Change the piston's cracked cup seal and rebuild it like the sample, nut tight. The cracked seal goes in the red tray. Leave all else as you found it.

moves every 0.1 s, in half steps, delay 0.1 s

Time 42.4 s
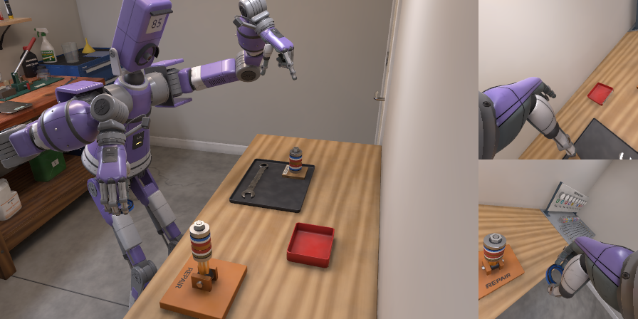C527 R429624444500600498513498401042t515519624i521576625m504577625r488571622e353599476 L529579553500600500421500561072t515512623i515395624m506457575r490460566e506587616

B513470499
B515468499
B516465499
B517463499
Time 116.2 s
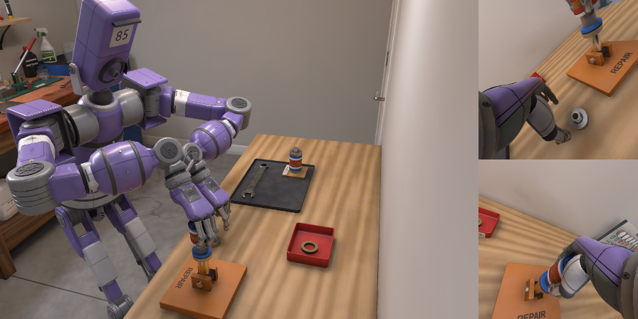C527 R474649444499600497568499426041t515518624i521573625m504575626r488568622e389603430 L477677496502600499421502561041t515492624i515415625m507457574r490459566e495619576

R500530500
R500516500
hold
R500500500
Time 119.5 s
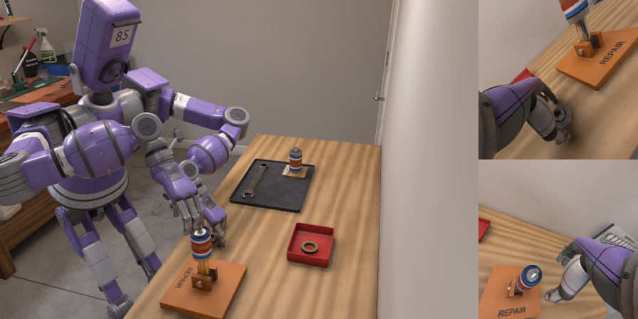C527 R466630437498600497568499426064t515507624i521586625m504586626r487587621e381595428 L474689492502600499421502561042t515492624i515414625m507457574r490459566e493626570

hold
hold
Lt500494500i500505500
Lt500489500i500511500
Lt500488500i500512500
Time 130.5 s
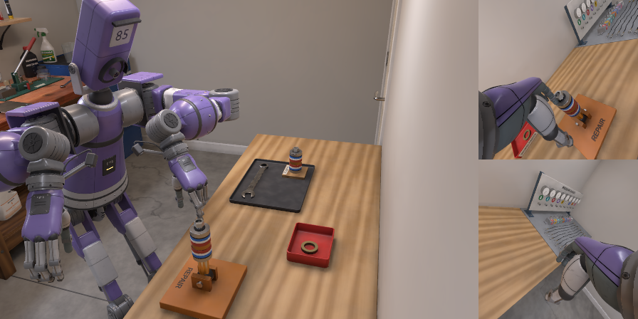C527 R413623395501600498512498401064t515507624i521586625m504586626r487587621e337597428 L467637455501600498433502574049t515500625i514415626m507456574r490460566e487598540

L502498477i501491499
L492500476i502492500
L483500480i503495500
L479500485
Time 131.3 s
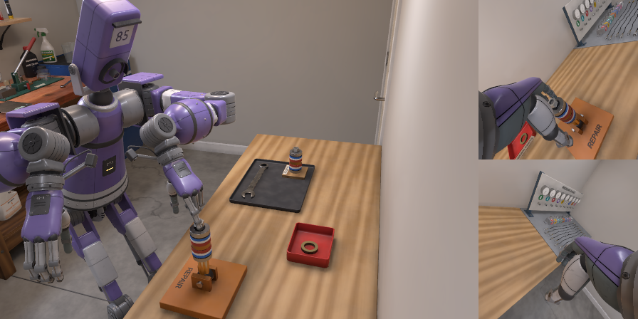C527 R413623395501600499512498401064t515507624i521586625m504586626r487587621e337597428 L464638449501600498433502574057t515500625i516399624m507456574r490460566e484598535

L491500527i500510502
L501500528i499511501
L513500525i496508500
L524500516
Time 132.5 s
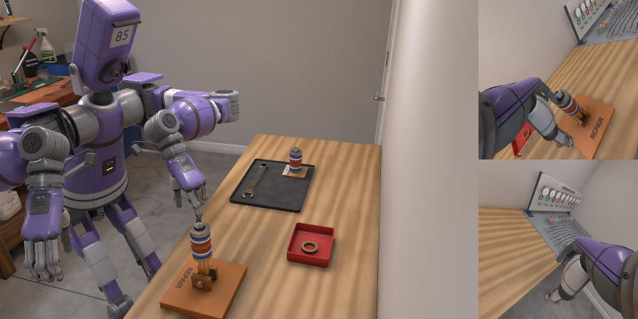C527 R413623395501600498512498401064t515507624i521586625m504586626r487587621e337597428 L466638456501600499433502574051t515500625i514412626m507456574r490460566e487599540

L513500480i501489498e495494492
L501500478i502492498
L492500479
L484500482i502500500
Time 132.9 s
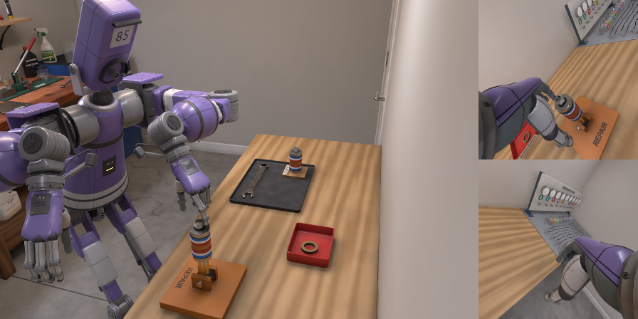C527 R413623395501600499512498401064t515507624i521586625m504586626r487587621e337597428 L468638452501600499433502574057t515500625i515401624m507456574r490460566e486598538

L483500487i501503501
L480500494i501505502
L481500500i500507502
L483500511i499507502
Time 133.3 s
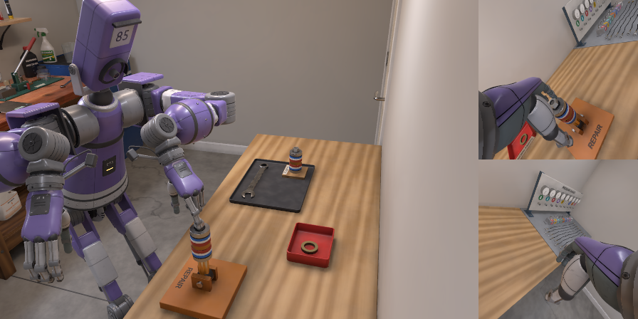C527 R413623395501600499512498401064t515507624i521586625m504586626r487587621e337597428 L464638449501600499433502574057t515500625i516401624m507456574r490460566e484598535

L487500520i499507501
L494500528i499510502
L505502530i498510501
L516502525i497508501
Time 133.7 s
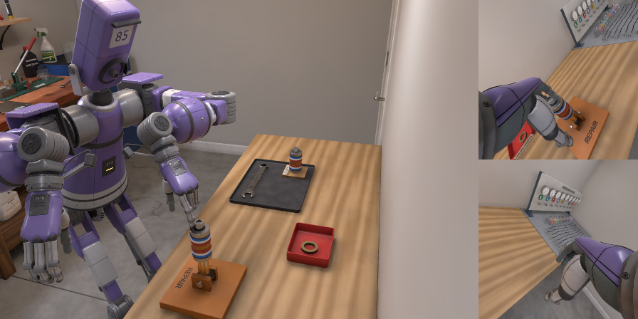C527 R413623395501600499512499401064t515507624i521586625m504586626r487587621e337597428 L461638453501600498434502575054t515500625i518407626m507456574r490460566e484598536

L524502516i497502500
L525500503i497499499
L525500491i499496499
L522500486i499493499e498496497
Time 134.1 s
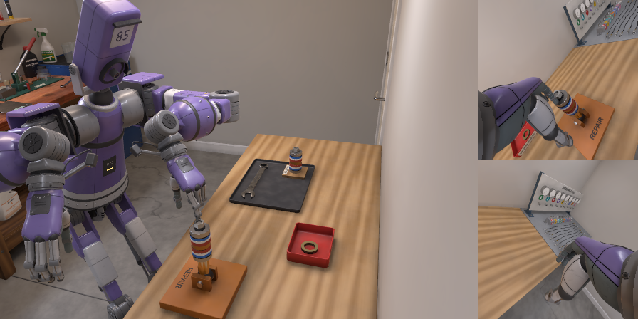C527 R413623395501600498512498401064t515507624i521586625m504586626r487587621e337597428 L465638455501600498433502575050t515500625i515414626m507456574r490460566e487599540

L513502483i500490499e495496492
L502502477i501489499e491496486
L492502476i502491499
L483500480i503495500
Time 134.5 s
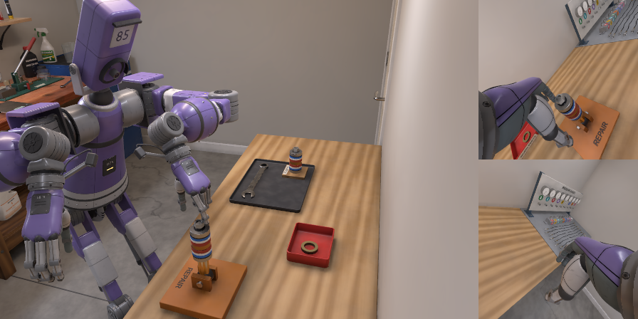C527 R413623395501600498512498401064t515507624i521586625m504586626r487587621e337597428 L468638452501600499433502574054t515500625i513405625m507456574r490460566e486598539

L479498485i503499500
L477498493i503503501
L477500501i502505501
L482500509i501506501
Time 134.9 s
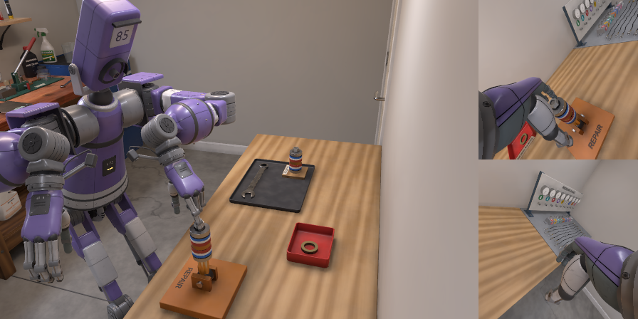C527 R413623395501600499512498401064t515507624i521586625m504586626r487587621e337597428 L464638449501600499433502574057t515500625i516400624m507456574r490460566e484598535

L487500520i500507501
L493500526i499509501
L501500528i498510501
L515502524i496507501
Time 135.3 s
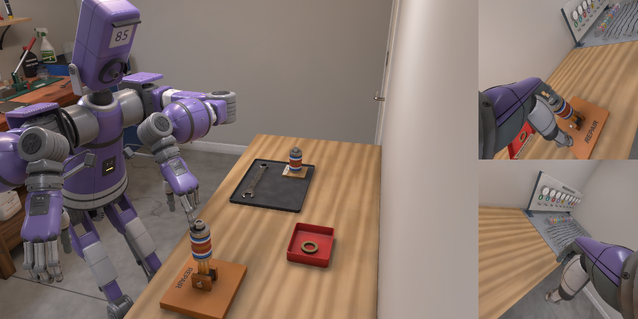C527 R413623395501600499512499401064t515507624i521586625m504586626r487587621e337597428 L461638453501600498434502575054t515500625i519406625m507456574r490460566e484598536

L524502516
L528502503i497499500
L525500491i498497500
L521500484i498494499
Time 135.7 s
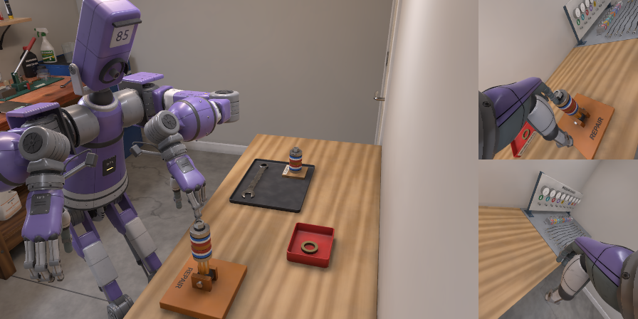C527 R413623395501600498512498401064t515507624i521586625m504586626r487587621e337597428 L466638455501600498433502575049t515500625i515415626m507456574r490460566e487599540

L514502482i499491499
L503502479i501489499
L492500476i502491499e488492481
L482500478i503494499
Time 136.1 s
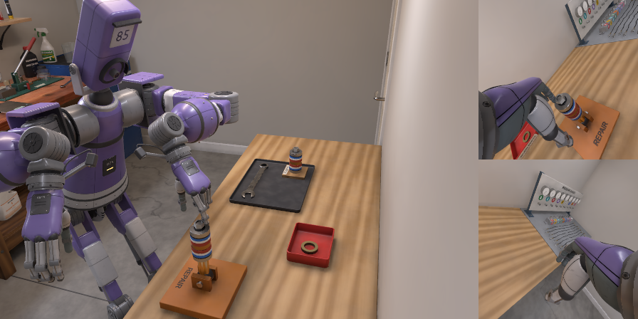C527 R413623395501600498512498401064t515507624i521586625m504586626r487587621e337597428 L469638452501600499433502574054t515500625i512406625m507456574r490460566e486599539

L476500484
L477500493i503502501
L478500499i502505501
L480500510i501507501
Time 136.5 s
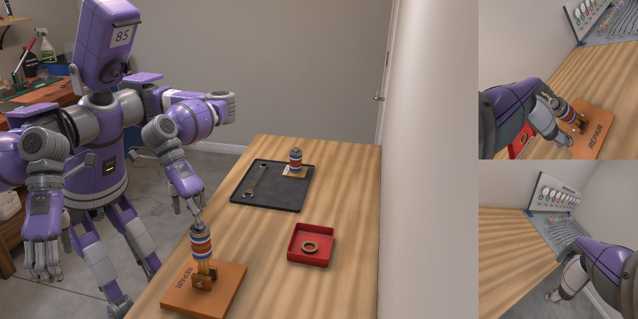C527 R413623395501600499512498401064t515507624i521586625m504586626r487587621e337597428 L465638449501600499433502574057t515500625i515399624m507456574r490460566e484598535

L482500521i500508502
L491498527i499510502
L504498528i498511502
L515500524i498509501
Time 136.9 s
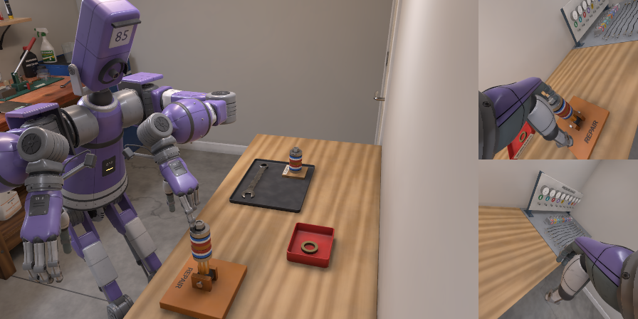C527 R413623395501600499512499401064t515507624i521586625m504586626r487587621e337597428 L461638453501600498434502575054t515500625i519406626m507456574r490460566e484598536

L524502516
L520502506i497499499
L510500501i497497499
Li497496499
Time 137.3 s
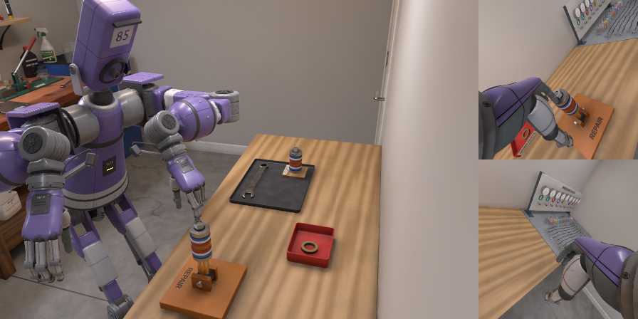C527 R413623395501600499512498401064t515507624i521586625m504586626r487587621e337597428 L465638456501600498433502574050t515500625i515413626m507456574r490460566e487599540

L500500500i498495499
Li499494499
L503500498i500494500
L507500496i501493500
L510500494i501492499
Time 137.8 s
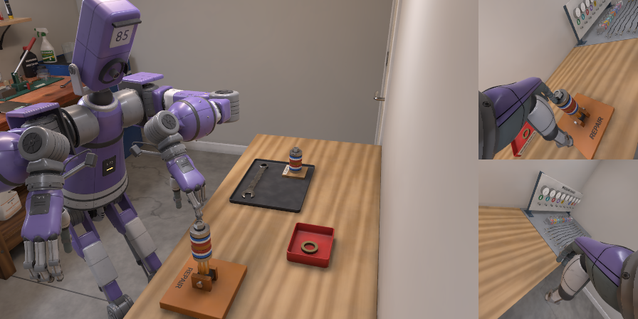C527 R413623395501600498512498401064t515507624i521586625m504586626r487587621e337597428 L465638456501600499433502574051t515500625i513411625m507456574r490460566e487599540

L511500491i502492499
L511500491i502492499
L507500489i502493499
L504500488i502494499
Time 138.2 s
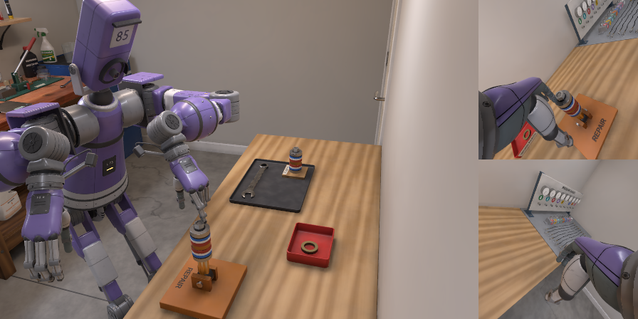C527 R413623395501600498512498401064t515507624i521586625m504586626r487587621e337597428 L468638455501600499433502574054t515500625i514407625m507456574r490460566e487599540

L501500487i502496499
L499500487
L495502489i502501501
L494502490i501503501
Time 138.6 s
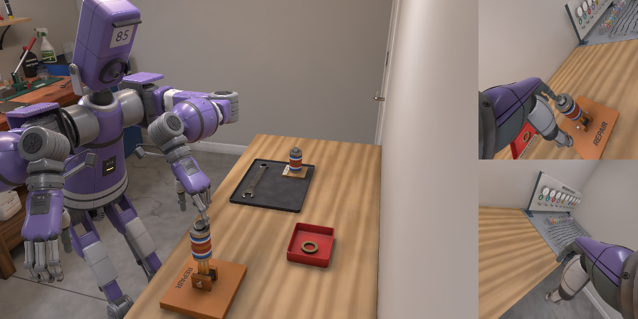C527 R413623395501600498512498401064t515507624i521586625m504586626r487587621e337597428 L468638452501600498433502574057t515500625i515401624m507456574r490460566e486599538

L494500490i501505501
L492500491i501506501e494494490
L490500495i500506501e495494492
L488500496i500506501e495492496
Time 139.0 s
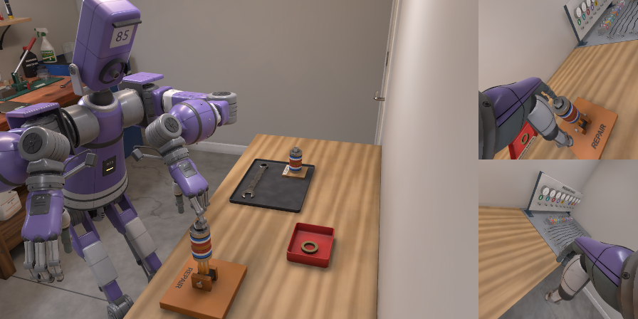C527 R413623395501600498512498401064t515507624i521586625m504586626r487587621e337597428 L467638450501600499433502574056t515500625i516402625m507456574r490460566e485599536

L486498497i500507501e494496494
L486498500i501508501
L485502502i501509501
L487500506i500510502
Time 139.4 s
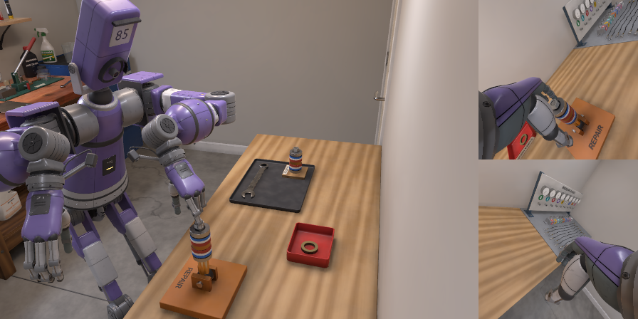C527 R413623395501600499512498401064t515507624i521586625m504586626r487587621e337597428 L465638449501600498433502574056t515500625i516402625m507456574r490460566e484598535

L489500509
L493500511i498510501
L497500514
L498500515
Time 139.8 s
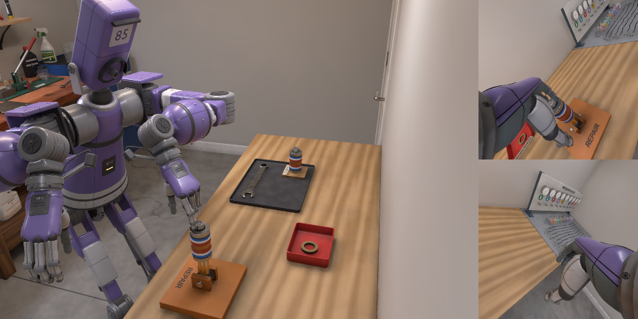C527 R413623395501600499512498401064t515507624i521586625m504586626r487587621e337597428 L462638450501600498434502575053t515500625i517408626m507456574r490460566e484598535

L500500514
L501500513i497499500
L504500514i497497500
L506500513i498495499
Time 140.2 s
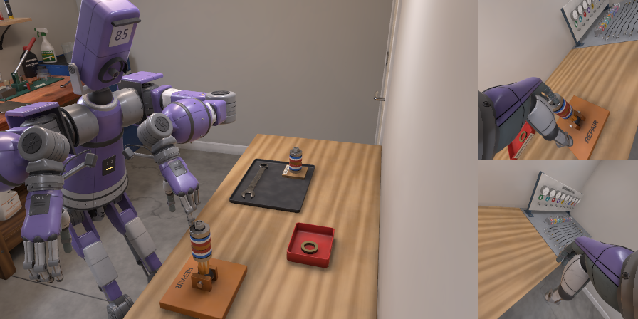C527 R413623395501600499512498401064t515507624i521586625m504586626r487587621e337597428 L461638452501600498434502575050t515500625i516414626m507456574r490460566e484598536

L507500512i498495499
L508500509i499494499
L510500505i500494499
L512500504i500494499
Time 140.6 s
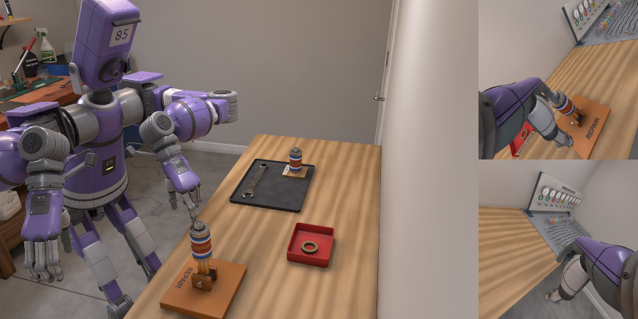C527 R413623395501600498512498401064t515507624i521586625m504586626r487587621e337597428 L462638455501600498433502575051t515500625i514411626m507456574r490460566e486599538

L513500501i500493499
L513500501i500492499
L515500498
L515500493i501491499
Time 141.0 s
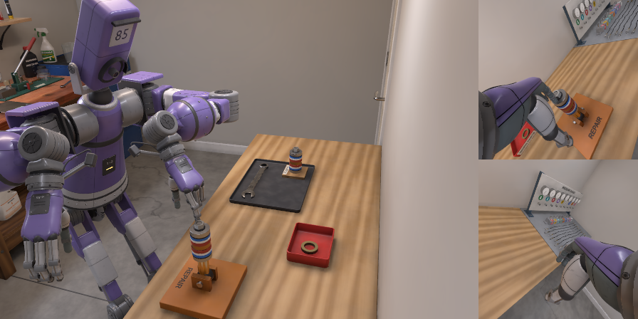C527 R413623395501600498512498401064t515507624i521586625m504586626r487587621e337597428 L464638456501600499433502575051t515500625i514411626m507456574r490460566e487599540

L512500490i501490499
L510500489
L507500489i502492499
L504500488
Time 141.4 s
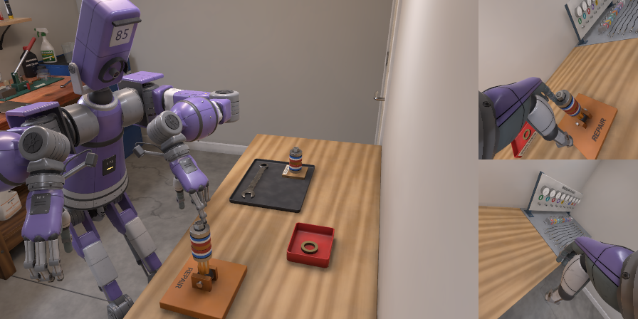C527 R413623395501600498512498401064t515507624i521586625m504586626r487587621e337597428 L467638455501600499433502574055t515500625i513405625m507456574r490460566e487599540

L501500487i503497499
L500500488i502500500
L498500489i502503500
L494500490i501504501
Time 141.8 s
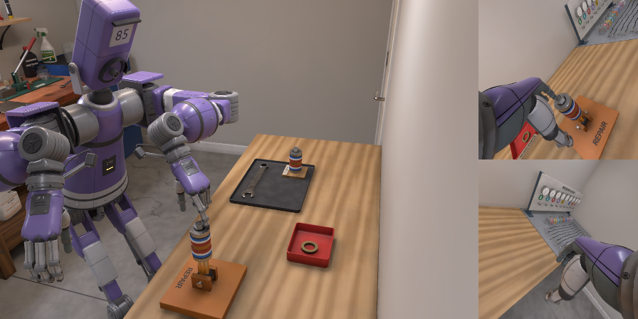C527 R413623395501600498512498401064t515507624i521586625m504586626r487587621e337597428 L468638452501600499433502574057t515500625i516400624m507456574r490460566e486599539

L494500490i500505501
L492500491i500505501
L490500492i500506501
L487500494i501506501
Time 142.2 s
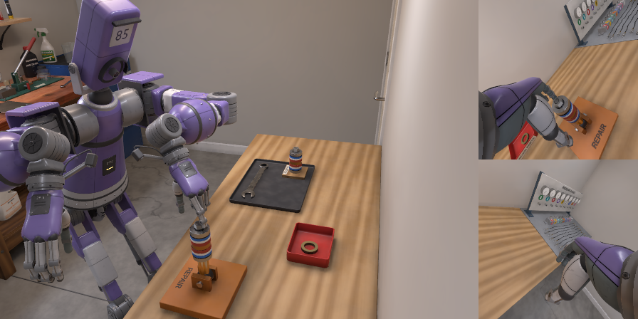C527 R413623395501600498512498401064t515507624i521586625m504586626r487587621e337597428 L468638450501600499433502574056t515500625i515402625m507456574r490460566e485599537

L486500497i501507501
L486500497i501508501
L487500501i500509501e498492497
L487500506i500509501
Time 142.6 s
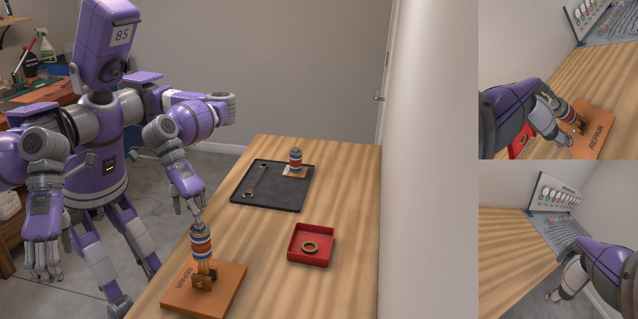C527 R413623395501600499512498401064t515507624i521586625m504586626r487587621e337597428 L465638449501600498433502574055t515500625i516403625m507456574r490460566e484599535

L488498507i500509501
L490498511i499510501
L494500513
L498500515i498507501
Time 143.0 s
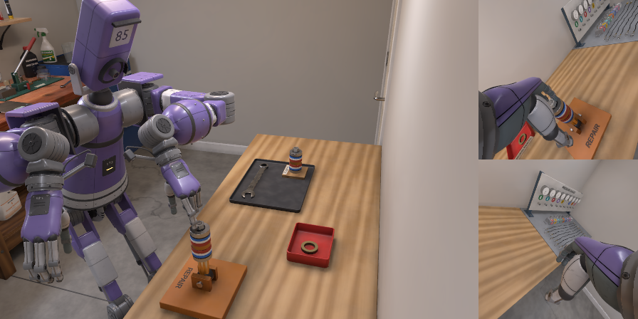C527 R413623395501600499512499401064t515507624i521586625m504586626r487587621e337597428 L462638449501600498434502575053t515500625i517407625m507456574r490460566e483598535

L500500514
L501500513i497500500
L504500514i497498500
L506500513i497496500
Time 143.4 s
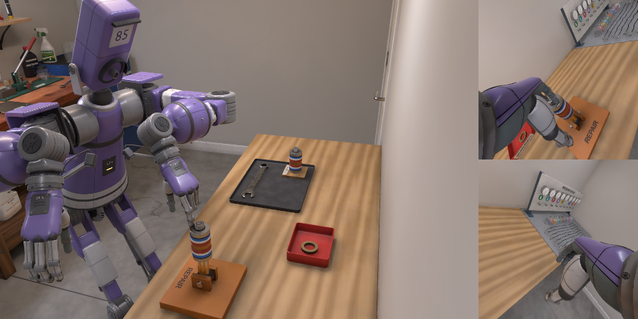C527 R413623395501600499512498401064t515507624i521586625m504586626r487587621e337597428 L461638452501600498434502575050t515500625i516414626m507456574r490460566e484598536

L507500512i498495499
L507500512i498494499
L510500508i499494499
L512500504i500494499
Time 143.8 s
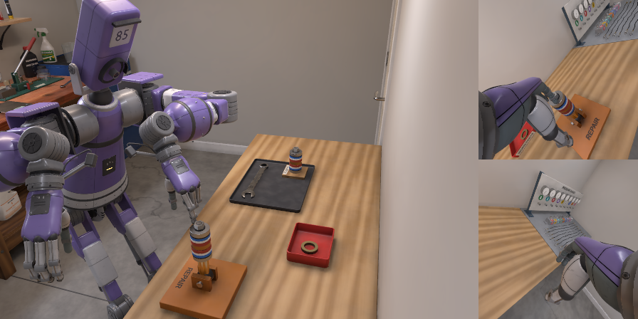C527 R413623395501600498512498401064t515507624i521586625m504586626r487587621e337597428 L462638455501600498433502575051t515500625i514411626m507456574r490460566e486598538

L513500501i500493499
L513500501
L513500499i501492499
L513500494i501491499
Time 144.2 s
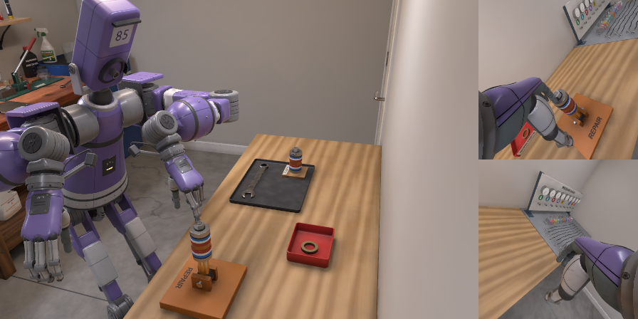C527 R413623395501600498512498401064t515507624i521586625m504586626r487587621e337597428 L464638456501600499433502574052t515500625i514411626m507456574r490460566e487599540

L514500491i501489498
L514502491
L514502489i501485497
L510500486i501484497
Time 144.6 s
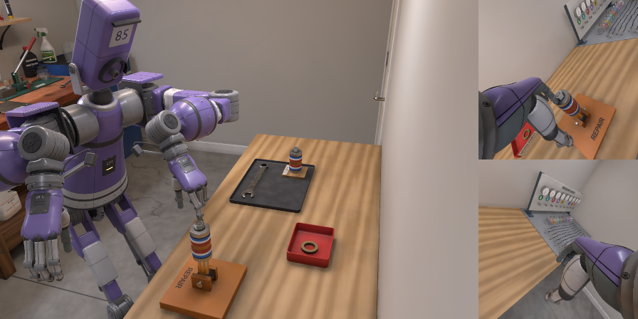C527 R413623395501600498512498401064t515507624i521586625m504586626r487587621e337597428 L467638455501600499433502574050t515500625i514413626m507456574r490460566e487599540

L504500483i502484497
L500502486
L502500492i501499500
Li500506502
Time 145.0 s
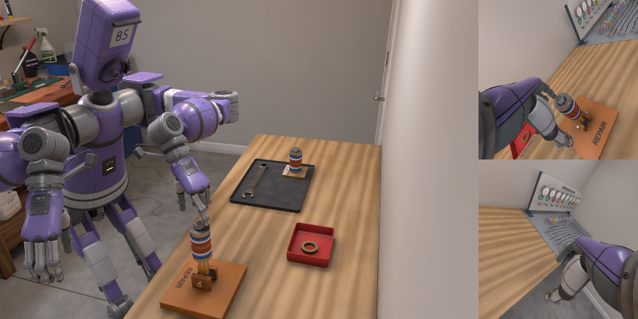C527 R413623395501600499512498401064t515507624i521586625m504586626r487587621e337597428 L468638453501600499433502574058t515500625i515397623m507456574r490460566e486599539

L500500500i499509503
Li499508502
Li499507501
Li500507501
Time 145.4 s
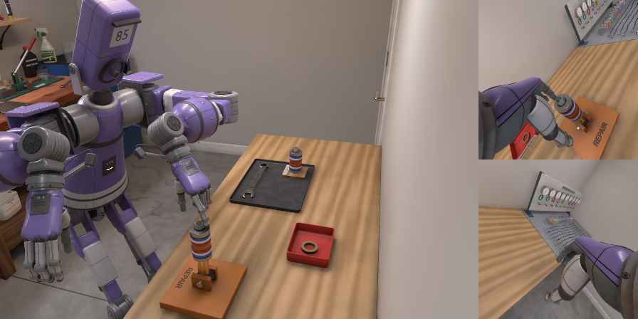C527 R413623395501600499512498401064t515507624i521586625m504586626r487587621e337597428 L469638452501600498433502574056t515500625i514402625m507456574r490460566e486599539

Li501507501
Li501507501
Li502506501
L495500496
L493500493i502505501
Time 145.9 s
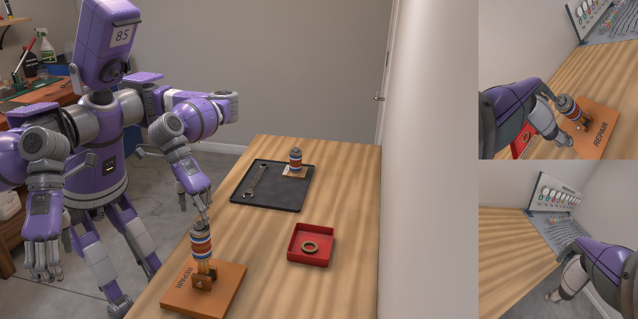C527 R413623395501600498512498401064t515507624i521586625m504586626r487587621e337597428 L469638452501600498433502574054t515500625i514406625m507456574r490460566e486599539

L489500490
L488500489i503504501
L485500488
L481500488i505504501
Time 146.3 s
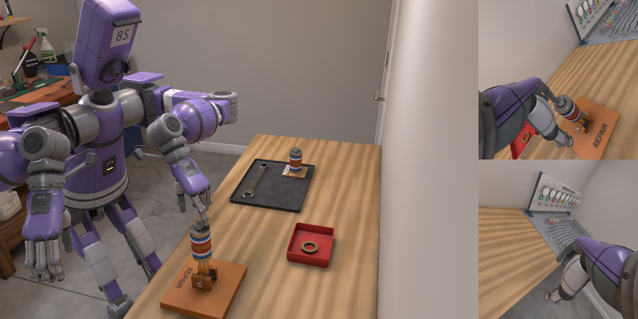C527 R413623395501600498512498401064t515507624i521586625m504586626r487587621e337597428 L469638451501600499432502573053t515500625i512407625m507456574r490460566e485599537

L481500493
L482500497i503508501
L484500501
L483500503i502511501
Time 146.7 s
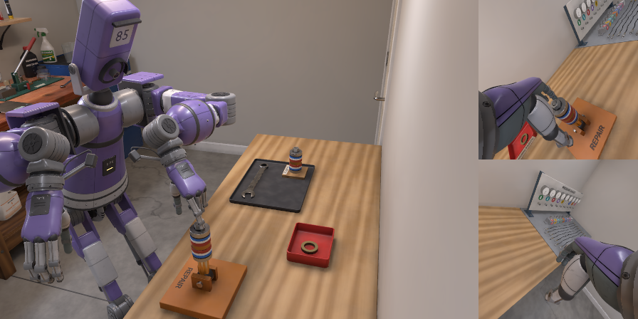C527 R413623395501600499512498401064t515507624i521586625m504586626r487587621e337597428 L466638449501600498433502574056t515500625i516402625m507456574r490460566e484599535

L487500506i500509501e500492500
L489500509i498508501
L494500513
L499498513i497503500
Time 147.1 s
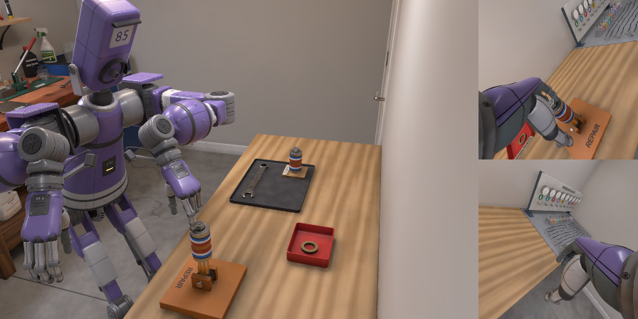C527 R413623395501600499512499401064t515507624i521586625m504586626r487587621e337597428 L463638450501600498434502575051t515500625i519411626m507456574r490460566e484598535

L497500511i498499500
L497500511i497497500
L500500512i497496499
L506500513i496496499
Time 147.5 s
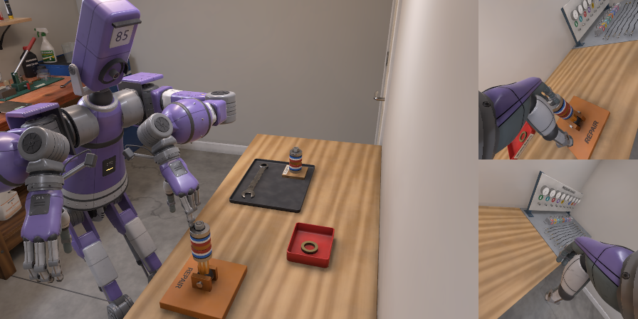C527 R413623395501600499512498401064t515507624i521586625m504586626r487587621e337597428 L461638452501600498434502575051t515500625i517412627m507456574r490460566e484598536

L509500514i496496499
L511500514i495496499
L514500515i495496499
L518498510
